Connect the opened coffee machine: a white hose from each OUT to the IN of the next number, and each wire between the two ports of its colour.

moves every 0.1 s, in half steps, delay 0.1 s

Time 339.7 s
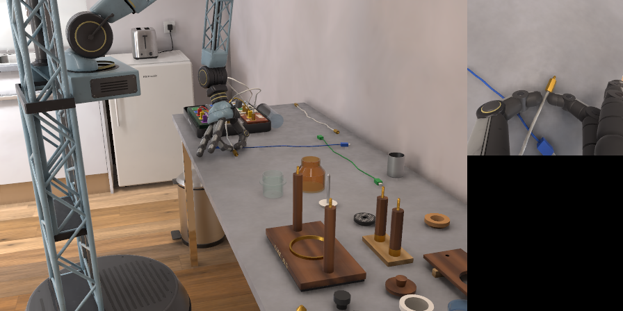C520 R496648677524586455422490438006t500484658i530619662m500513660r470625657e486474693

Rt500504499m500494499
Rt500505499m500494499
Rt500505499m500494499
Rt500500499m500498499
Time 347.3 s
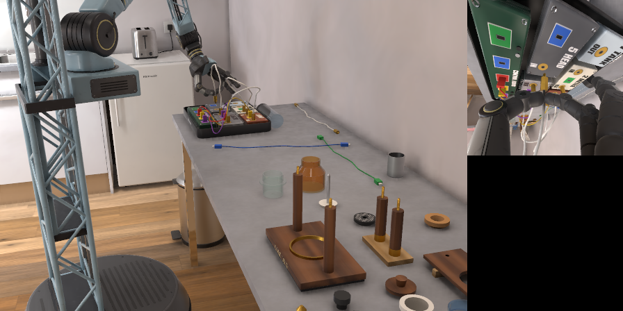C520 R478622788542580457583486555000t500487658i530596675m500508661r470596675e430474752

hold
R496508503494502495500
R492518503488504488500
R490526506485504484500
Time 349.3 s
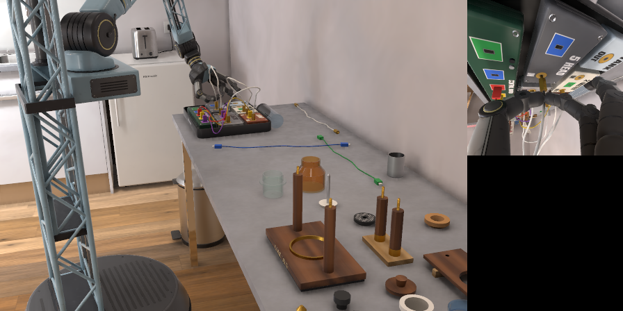C520 R479629789546575453582483554000t500487658i530596675m500508661r470596675e428482758

Rt500505497m500492495
R503500499t500506497i500500501m500490495r500499501
Rt500507496m500489494
Ri500499501m500488493r500499500
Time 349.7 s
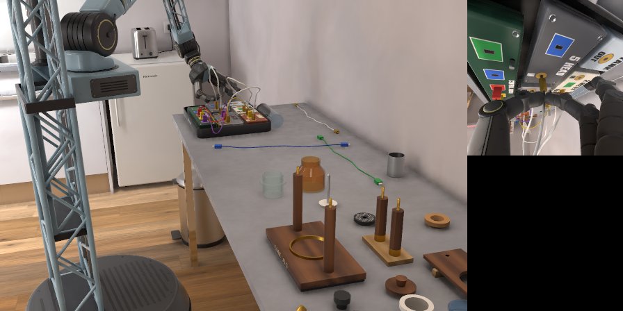C520 R479629789546575453582483554000t500487658i530596676m500508661r470596676e428482758

Rt500508495m500487492
Rt500507496m500488493r500499500
R501506498t500504498i500498500m500493496r500499500
R502510496t500503499i500503498m500496498r500503499
R503512495i500509496r500508496
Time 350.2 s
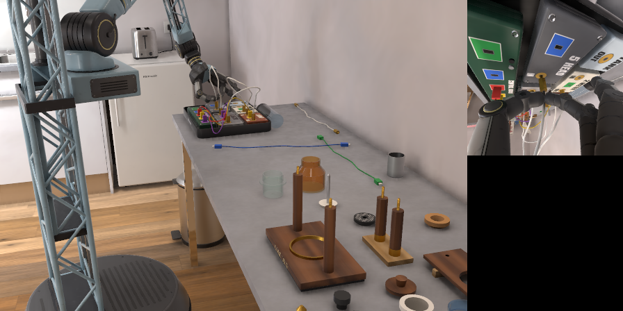C520 R479629789546575453582483554000t500487658i530594677m500508661r470594676e428482758

R501514494i500512494r500511494
R503516495i500510495m500495498r500510495
R502518496i500506496r500507496
R503518499
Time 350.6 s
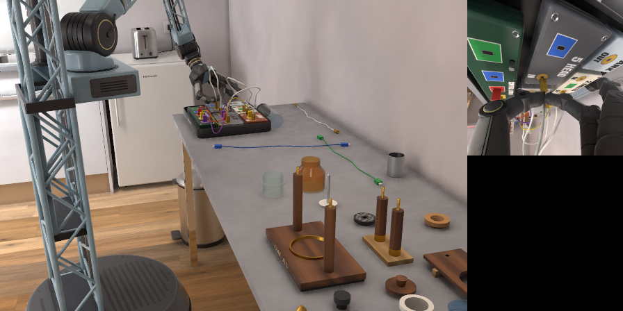C520 R479630788546575453582483554000t500487658i530605671m500509660r470605671e428483758

R501522498
R504524497
R504526497i500501500
R504524497r500501500
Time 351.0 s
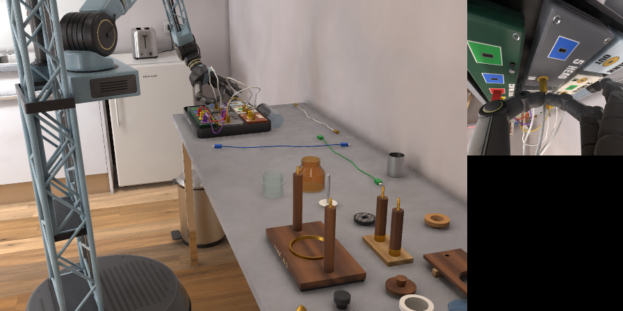C520 R479632788546575453582483554000t500487657i530608669m500509659r470608669e428484759

R503528495i500501500
R504530495r500501500
R502502501
Ri500501499r500501499
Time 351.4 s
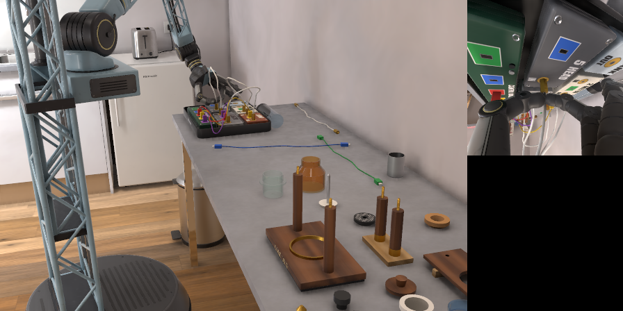C520 R479632788546576453583483554000t500488655i530609669m500510658r470609669e429484759

Rr500501499
hold
hold
hold
